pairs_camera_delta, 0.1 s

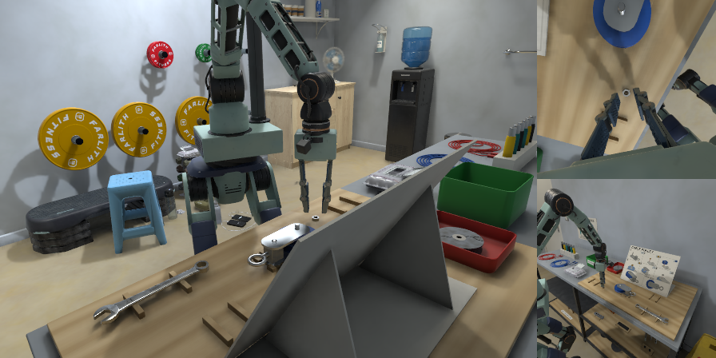R 117 61 865, 4 94 34, -98 -3 19, 32. Base. Camera 424, -4 -94 -35

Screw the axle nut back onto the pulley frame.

position x=+0 y=+3 z=+1 rotation rx=+0.1 ry=+0.1 rz=+0.0 | base forward=+0 left=+0 turn_left=+0.0
